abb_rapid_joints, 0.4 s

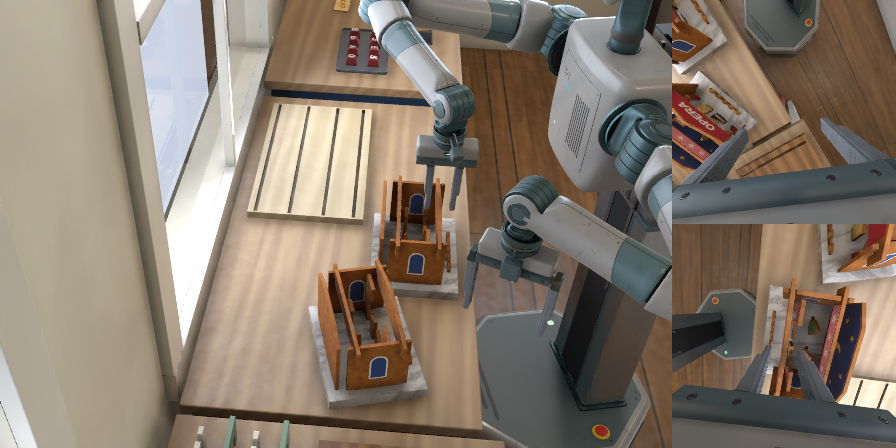R joints 101 11 -102 124 -86 76 34, 406 28 176, 0 0 -100, 97 -23 0, 44. L joints 101 84 -87 130 -80 100 -79, 400 446 257, 0 0 -100, -81 58 0, 128. Torso joints 723. Base. Camera 878 1407 1343, -13 -75 -65, -99 15 3
T_ROB_R: MoveAbsJ [101.2,11.2,-101.6,124.0,-86.2,76.2,34.4], vmax, fine, tool0;
T_ROB_R: g_MoveTo 44.0;
T_ROB_L: MoveAbsJ [101.2,84.1,-87.1,130.0,-80.3,99.8,-79.0], vmax, fine, tool0;
T_ROB_L: g_MoveTo 128.0;
Set_torso [722.8];
Set_base [0.0,0.0,0.0];

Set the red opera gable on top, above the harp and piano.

T_ROB_R: MoveAbsJ [110.2,12.8,-92.7,121.7,-72.3,81.3,30.2], vmax, fine, tool0;
Set_base [0.0,0.1,0.0];
